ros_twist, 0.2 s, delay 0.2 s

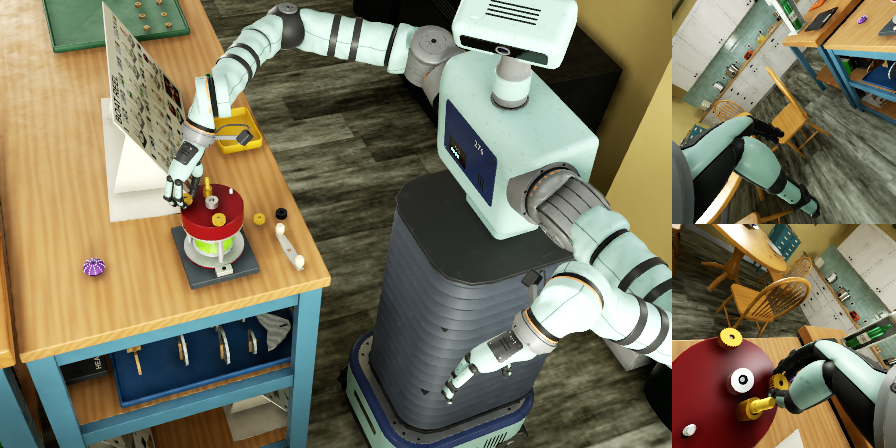R 628 -144 154, -1 -1 -100, 87 50 -1, 17, tips 12 26 104, 21 55 105, 5 56 105. L 356 448 249, 0 0 -100, -100 0 0, 81, tips 13 10 103, 18 -89 104, 3 -90 105. Base. Camera 842 876 1188, -32 -61 -73, -92 39 8

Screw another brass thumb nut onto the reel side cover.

right_twist: {linear: {x: 0.001, y: 0.004, z: 0.000}, angular: {x: 0.01, y: -0.01, z: -2.24}}
right_gripper: {position: 0.002}
right_thumb: {thumb_x: 0.002, thumb_y: -0.002, thumb_z: 0.000}
right_index: {index_x: 0.000, index_y: 0.000, index_z: 0.000}
right_middle: {middle_x: 0.000, middle_y: 0.000, middle_z: 0.000}
left_twist: {linear: {x: 0.000, y: 0.002, z: -0.001}, angular: {x: 0.00, y: 0.00, z: 0.00}}
left_gripper: {position: 0.081}
left_thumb: {thumb_x: 0.000, thumb_y: 0.000, thumb_z: 0.000}
left_index: {index_x: 0.000, index_y: 0.000, index_z: 0.000}
left_middle: {middle_x: 0.000, middle_y: 0.000, middle_z: 0.000}
cmd_vel: {linear: {x: 0.000, y: 0.000}, angular: {z: 0.00}}
